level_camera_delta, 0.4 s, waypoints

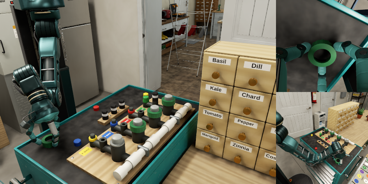R -341 490 665, 0 100 0, -73 0 68, 53, tips 0 -34 152, 31 18 152, -30 18 152. Base. Camera 504, -2 42 91, 100 4 0

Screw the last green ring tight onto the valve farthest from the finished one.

R565449477500479500483t500515495i480488492m520488492 B500500500
